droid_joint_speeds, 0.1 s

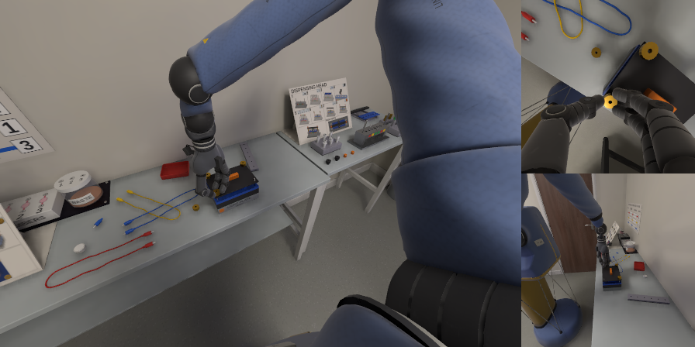R joints 129 24 -124 125 -57 19 -122, 605 -70 120, 0 0 -100, 61 -79 0, 12, tips 0 -17 176, 15 16 177, -15 18 178. Torso joints 618. Base. Camera 134 -37 591, 69 -29 -66, -39 -92 0

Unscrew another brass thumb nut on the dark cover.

[0.09, -0.04, -0.11, 0.01, 0.12, 0.04, -1.78, 1.00, 0.000, 0.000, 0.000, 0.000, 0.000, 0.000, 0.000, 0.000, 0.000, -0.006, 0.000, 0.000, 0.00]
